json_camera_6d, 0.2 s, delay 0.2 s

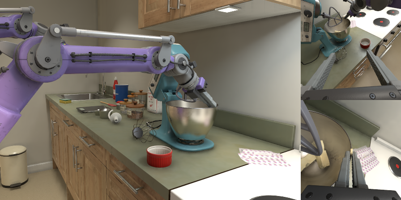R 237 17 895, 65 56 51, 69 -17 -70, 5. L -243 -133 913, 83 55 -4, -16 18 -97, 80. Camera 334, 1 -99 -14
{"right": {"position": [0.237, 0.017, 0.895], "rotation": [0.305, -0.811, 0.499, 0.692, -0.171, -0.701], "gripper": 0.005}, "left": {"position": [-0.243, -0.133, 0.913], "rotation": [0.530, -0.814, -0.239, -0.161, 0.180, -0.970], "gripper": 0.080}}

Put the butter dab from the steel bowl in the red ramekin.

{"right": {"position": [0.234, -0.001, 0.870], "rotation": [0.309, -0.811, 0.497, 0.694, -0.165, -0.701], "gripper": 0.007}, "left": {"position": [-0.242, -0.133, 0.914], "rotation": [0.530, -0.814, -0.238, -0.161, 0.180, -0.971], "gripper": 0.080}}
